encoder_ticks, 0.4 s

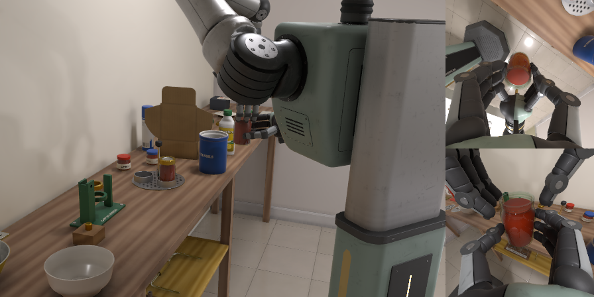R joints 28 58 -52 127 -19 4 144, 454 -7 224, 30 93 -20, 95 -31 0, 47, tips 0 -34 144, 23 31 147, 0 31 146, -23 31 146. L joints 125 9 -111 103 -68 32 -15, 460 0 279, -4 2 -100, 95 -31 -4, 57, tips 0 36 144, 23 -35 146, 0 -39 147, -23 -35 146. Torso joints 689. Base. Camera -691 735 590, 83 -48 -29, -49 -87 4
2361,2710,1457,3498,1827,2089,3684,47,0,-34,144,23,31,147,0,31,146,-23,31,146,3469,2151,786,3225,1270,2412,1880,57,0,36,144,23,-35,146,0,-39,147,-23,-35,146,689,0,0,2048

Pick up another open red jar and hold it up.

2361,2711,1458,3499,1828,2090,3684,33,0,-2,133,23,13,142,0,13,141,-23,13,142,3478,2153,791,3224,1263,2422,1877,63,0,41,145,23,-39,146,0,-40,147,-23,-39,146,690,0,0,2048
